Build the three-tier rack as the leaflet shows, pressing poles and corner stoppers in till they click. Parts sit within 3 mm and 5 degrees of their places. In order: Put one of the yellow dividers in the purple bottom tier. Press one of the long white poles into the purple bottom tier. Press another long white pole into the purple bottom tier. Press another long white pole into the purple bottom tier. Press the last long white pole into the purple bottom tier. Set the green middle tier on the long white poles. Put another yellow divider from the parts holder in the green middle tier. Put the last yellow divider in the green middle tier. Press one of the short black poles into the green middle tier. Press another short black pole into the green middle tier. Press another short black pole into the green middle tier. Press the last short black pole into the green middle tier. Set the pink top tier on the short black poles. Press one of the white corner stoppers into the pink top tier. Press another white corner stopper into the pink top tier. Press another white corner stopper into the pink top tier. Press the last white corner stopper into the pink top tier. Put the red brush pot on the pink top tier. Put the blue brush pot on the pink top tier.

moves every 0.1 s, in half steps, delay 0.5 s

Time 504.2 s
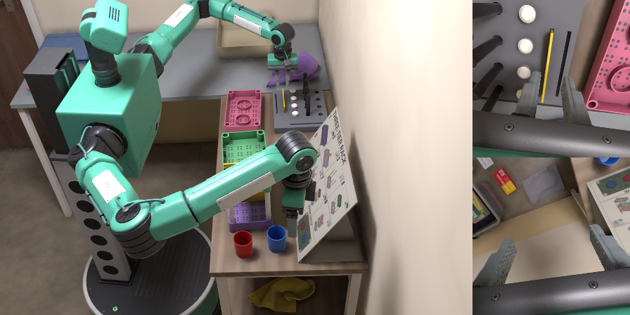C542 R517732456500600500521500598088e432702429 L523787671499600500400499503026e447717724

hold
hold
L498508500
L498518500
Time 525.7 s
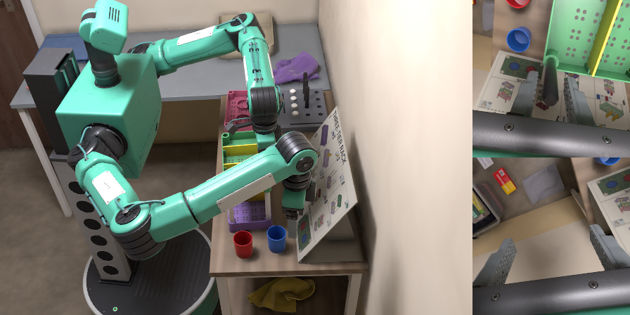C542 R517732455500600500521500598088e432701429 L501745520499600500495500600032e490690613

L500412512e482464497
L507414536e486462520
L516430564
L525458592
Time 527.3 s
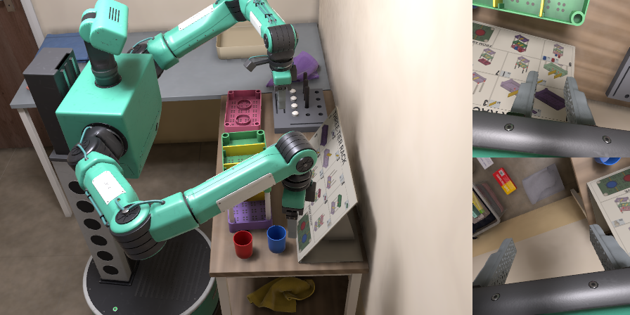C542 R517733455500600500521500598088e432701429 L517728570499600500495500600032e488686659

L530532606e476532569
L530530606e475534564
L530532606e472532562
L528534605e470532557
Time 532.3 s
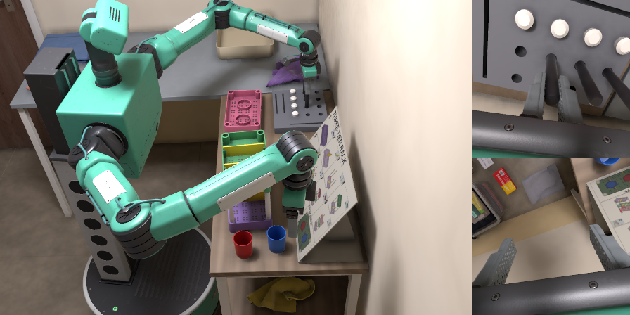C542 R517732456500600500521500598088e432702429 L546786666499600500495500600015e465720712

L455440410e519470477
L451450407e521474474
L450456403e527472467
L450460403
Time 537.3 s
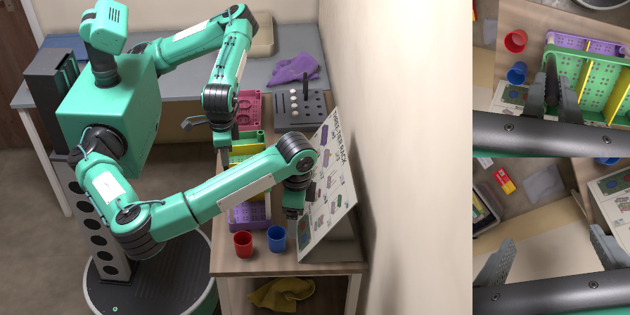C542 R517733455500600500521500598088e432701429 L473742519499600501495499600015e486683611

L500498502
L497492504
hold
L497492504
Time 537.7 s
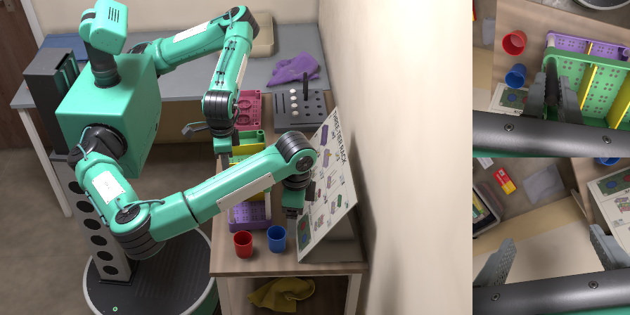C542 R517732455500600500521500598088e432701429 L473745518500600500495500600015e486683611

hold
hold
L498500502
L498504502502500498517
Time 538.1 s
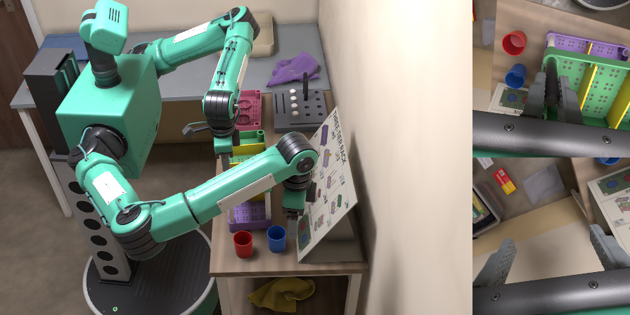C542 R517733455500600500521500598088e432702429 L473745518499600500495500600015e486683611

hold
L497500504
hold
L499496504
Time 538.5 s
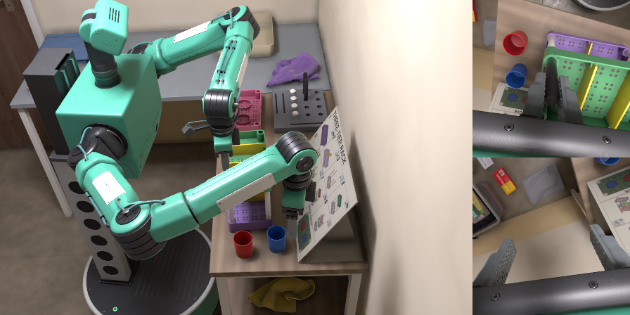C542 R517732455500600500521500598088e432701429 L473745518499600500495500600015e486683611

L498480502
L498460502
L499428506
L502406513e484464511
L511406537e488462532
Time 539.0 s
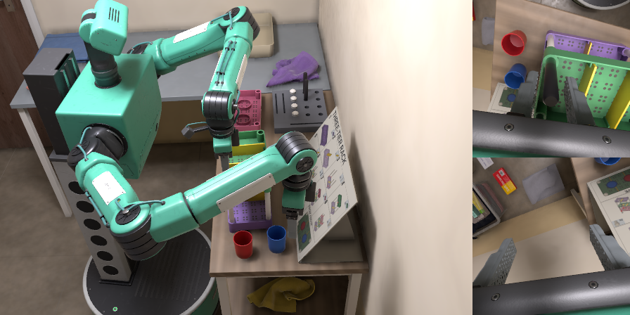C542 R517733455500600500521500598088e432702429 L473745518499600501495499600032e486683610

L525422562e499474557
L536452588e511492582
L543480602e516504595
L546502607e517514599
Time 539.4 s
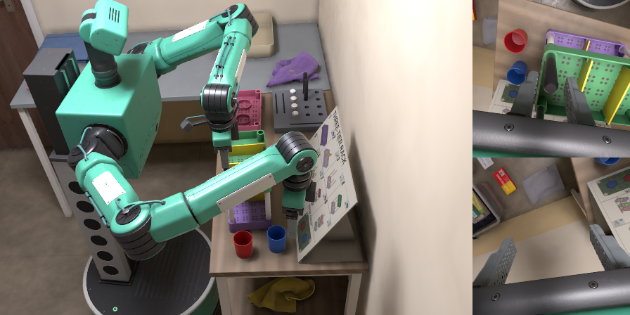C542 R517733455500600500521500598088e432701429 L473735519500600501495499600032e483678612

L547512605e515522599
L545520605e511528598
L543526604e507532597
L543532604500500500500e504534596
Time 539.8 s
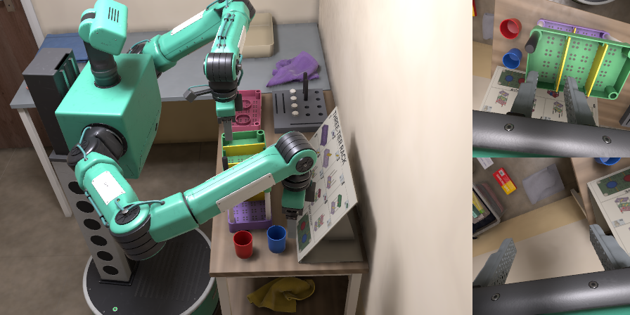C542 R517733455500600500521500598088e432701429 L479721532500600501495499600032e485675628

L543534602e500538594
L546536601e495540591
L546538601e489538588
L544538600
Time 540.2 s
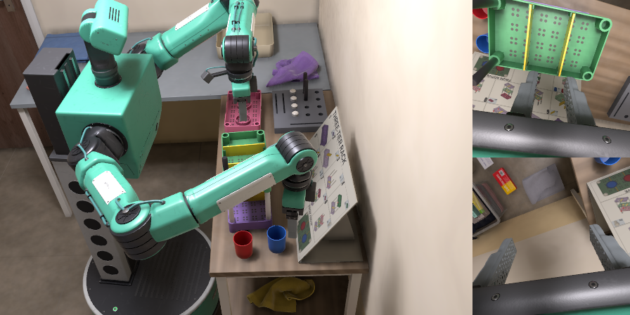C542 R517733455500600500521500598088e432702429 L489725554499600501495499600032e487680649

L541538602
L541540602
L544540600
L544538600
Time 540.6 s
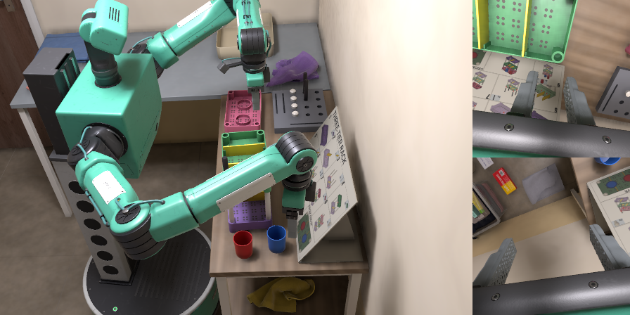C542 R517733455500600500521500598088e432702429 L499732575499600500495500600032e485687669

L544538600e469536563
L544540600e466532561
L544540600e467534555
L544540600e468536551
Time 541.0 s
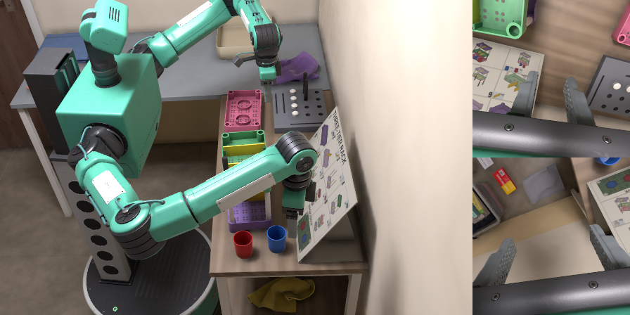C542 R517732455500600500521500598088e432701429 L508741595499600500495500600032e481696686

L542538598e469530543
L542540598
L544540600
L544540600
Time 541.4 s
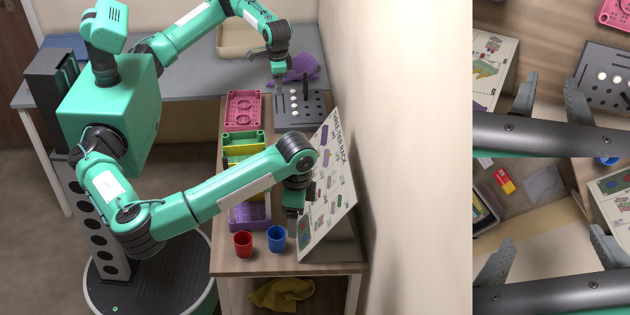C542 R517732455500600500521500598088e432702429 L519750618499600500495500600032e473704700

L542540598
L542540598e480518520
L542540598e485516515
L542542598e487514512
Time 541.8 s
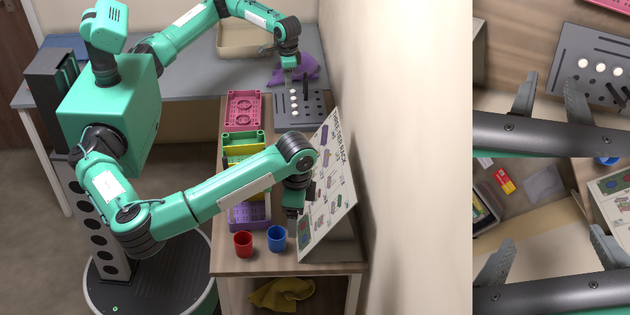C542 R517732456500600500521500598088e432702429 L527758636499600500495500600032e467711709

L541544594
L538540587
L531536573
L518530544
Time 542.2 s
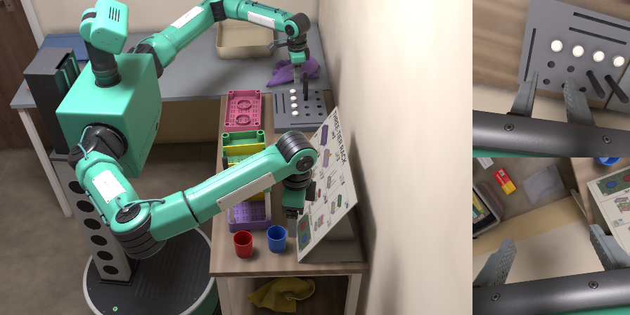C542 R517732456500600500521500598088e432701429 L536767657499600500495500600032e462715714

L507524518
L502512502
hold
hold
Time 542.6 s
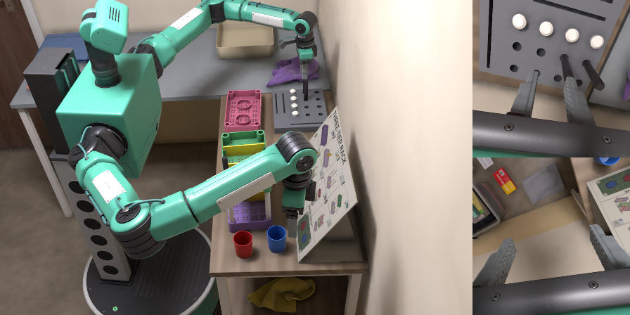C542 R517732456500600500521500598088e432702429 L545776675499600500495500600032e460719715

hold
L498498500
hold
L497498495
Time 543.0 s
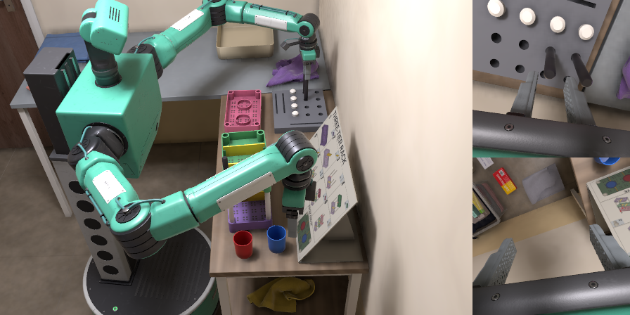C542 R517732456500600500521500598088e432702429 L547780680499600500495500600032e460720715

hold
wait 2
L498512500
L498528500
L498548502
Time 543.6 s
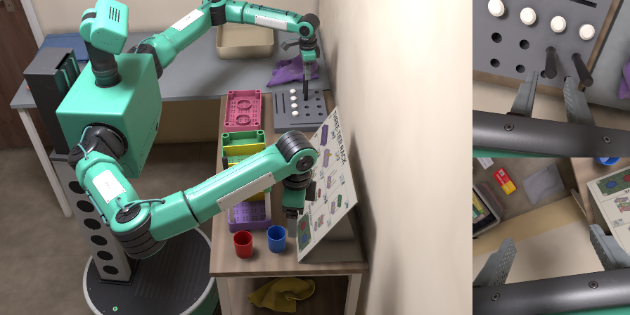C542 R517732456500600500521500598088e432702429 L547780679499600500495500600032e460720715

L498554500
L498546500
L498528500e509506494
L498512500e509498494
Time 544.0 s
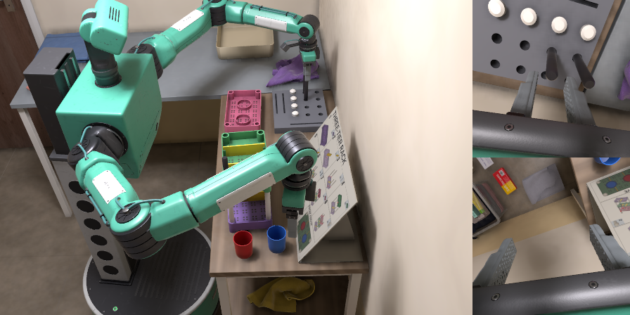C542 R517732456500600500521500598088e432702429 L547783679499600500495500600032e461721715

hold
hold
L498498500500502500468
hold
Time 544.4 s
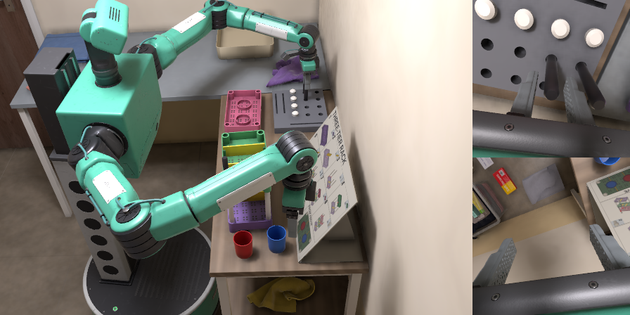C542 R517732456500600500521500598088e432701429 L547793679499600500495500600032e461724715

hold
hold
hold
hold
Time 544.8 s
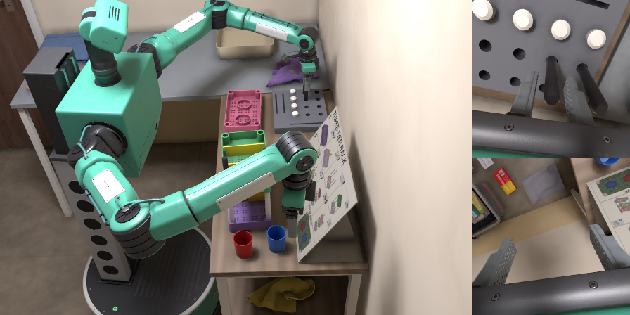C542 R517732456500600500521500598088e431701429 L547793679499600500495500600025e461724715

L498482502
L496460499
L494430497
L494406491
L489394475
L479398459e503466493
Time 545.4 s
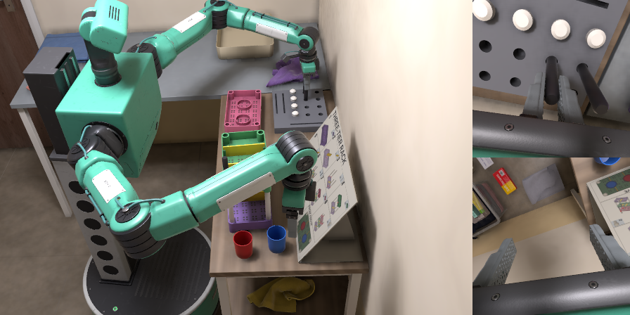C542 R517732456500600500521500598088e431701429 L547793679499600500496500600015e461723715

L471408441e506462489
L465420428
L461432417
L458444410
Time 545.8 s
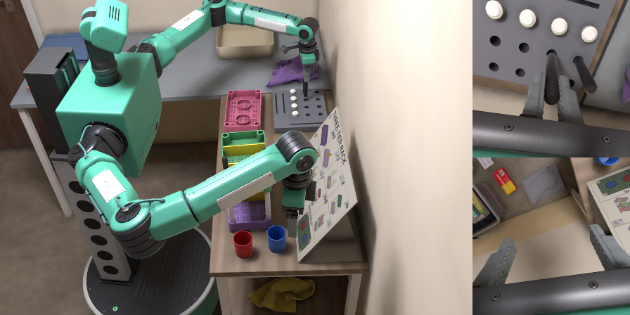C542 R517732456500600500521500598088e431701429 L546778678499600500496500600015e460719716

L457452406
L454460401e523478476
L454466401e526474470
L452468401e529474467
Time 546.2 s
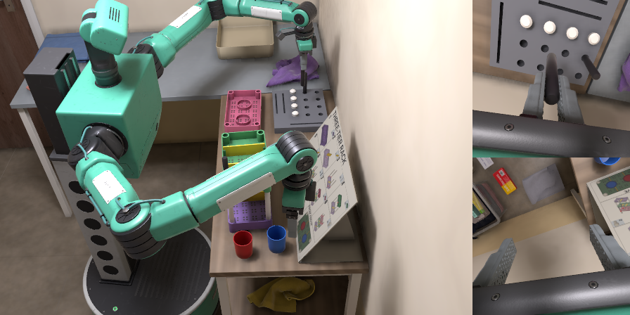C542 R517732456500600500521500598088e432702429 L540760665500600501496499600015e461712714

L453472399e534476460
L454470399e535474456
L454472399e536470450
L453472399
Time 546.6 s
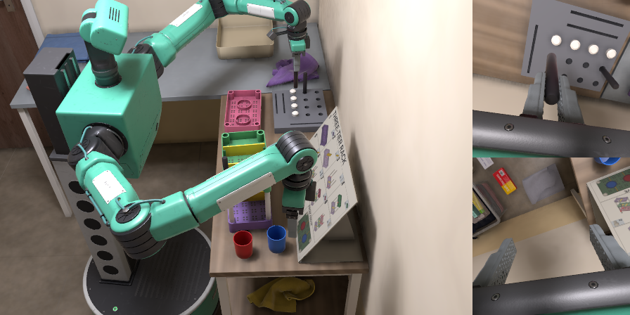C542 R517732456500600500521500598088e432701429 L531751646500600501496499600015e465708709

L453472399
L453472399
L453474399498498500500
L453474399e533466427
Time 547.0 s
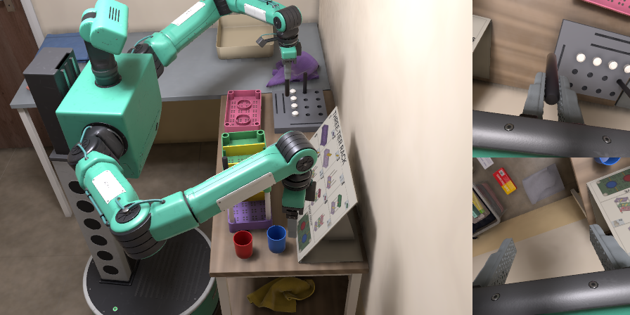C542 R517733456500600500521500598088e432702429 L522745625499600501496499600015e472702700

L454476401e529464422
L454476403e528468420
L458480412e523472423
L464486424
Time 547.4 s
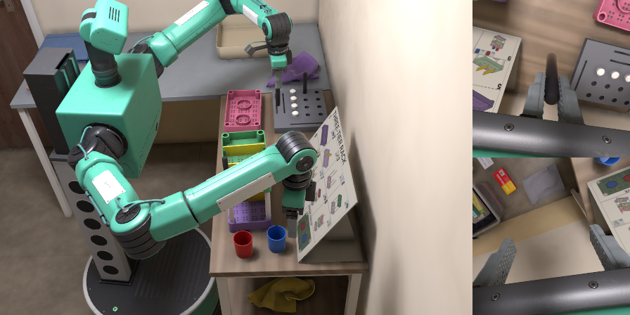C542 R517732455500600500521500598088e432701429 L513739604499600501495499600015e479696688

L475496450
L485504475
L493506493
hold
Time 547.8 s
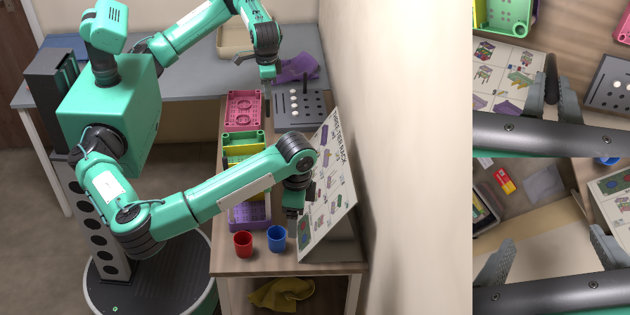C542 R517732455500600500521500598088e432701429 L503735583500600501495499600015e485688672

hold
hold
hold
hold
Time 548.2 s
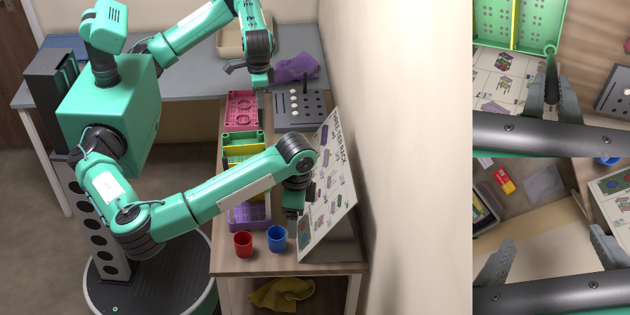C542 R517733455500600500521500598088e432701429 L499734573499600500495500600015e486687666

L497498504
L497498506
hold
hold
hold
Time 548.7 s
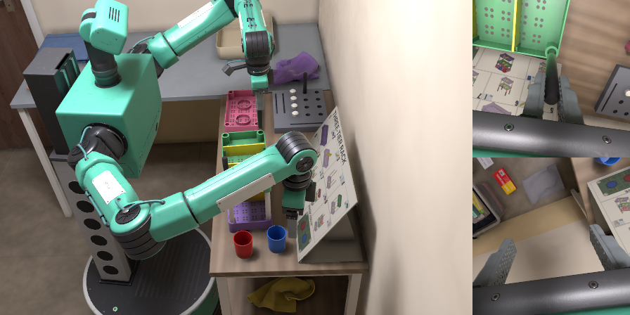C542 R517733455500600500521500598088e432701429 L499735573499600500495500600015e487687665

L498508502
L498520502
L498528502
L498528502
L497528504
L497526504
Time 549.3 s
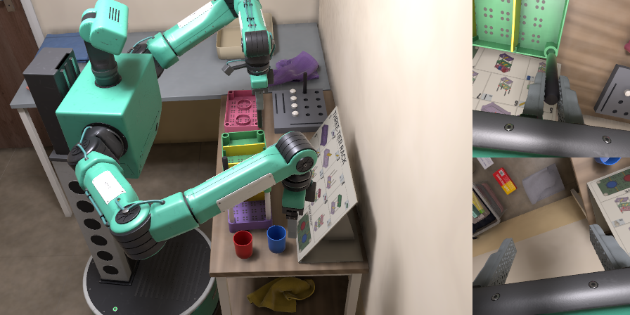C542 R517733455500600500521500598088e432701429 L499735574499600500495500600015e487687666

L498528502
L498528502
L498524502
L499520504
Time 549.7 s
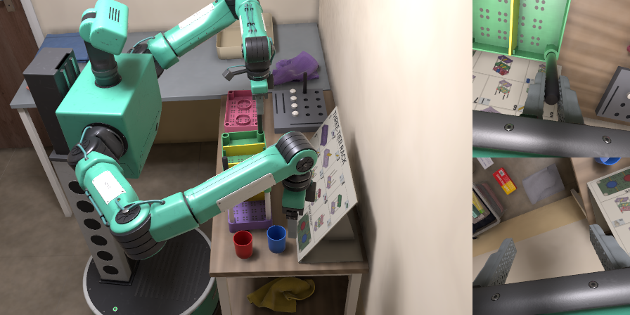C542 R517733455500600500521500598088e432701429 L499741573499600500495500600015e488690666

L497514504
L499504504
L498498502
L498492502
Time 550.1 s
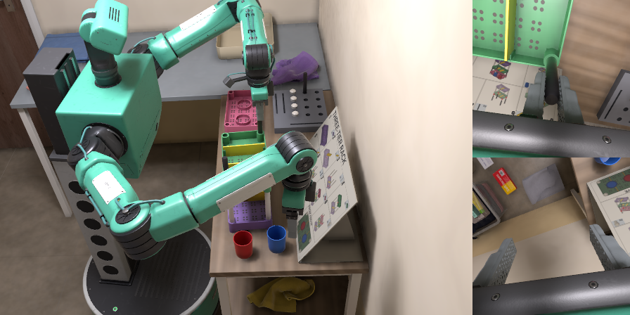C542 R517732455500600500521500598088e432701429 L499745573500600500495500600015e489692666

L497490504
L497492504
hold
hold
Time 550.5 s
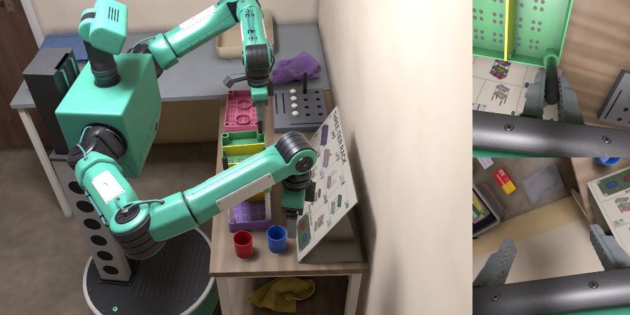C542 R517733455500600500521500598088e432702429 L499745573499600500495500600015e489693666

L498500502
L498504502498500500517
hold
hold
